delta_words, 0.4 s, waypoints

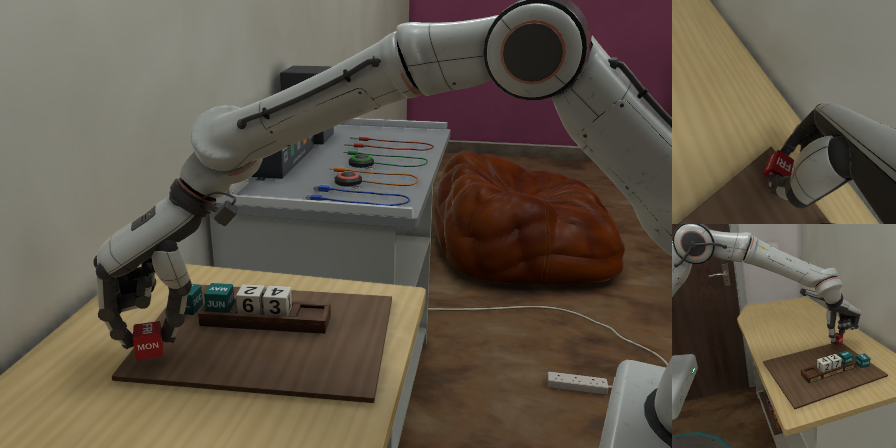R -274 501 830, 0 100 0, -97 0 -22, 17, tips 21 40 176, 22 93 178, 9 62 98, -14 57 88, -30 57 79. Camera 562, -1 38 93, 100 2 0

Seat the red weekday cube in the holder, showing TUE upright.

R right 20 up 25 away 10 tipnear 2 cw 9 tipleft 5 close 15t501513497i502487497m500500494r500501494l500502495
